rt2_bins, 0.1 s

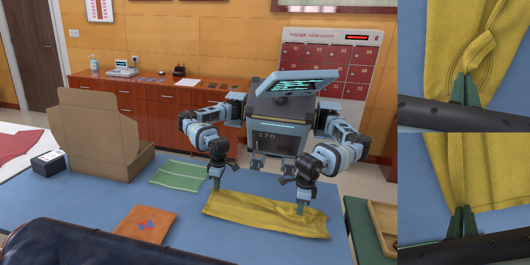R 586 -212 795, -1 0 -100, 100 -1 -1, 5. L 653 138 812, 0 0 -100, -100 1 0, 3. Base. Camera 1609 32 1536, -87 -28 -41, -31 95 1

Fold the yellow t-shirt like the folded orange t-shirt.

0 129 128 127 128 128 128 240 131 128 125 128 128 128 254 128 128 128
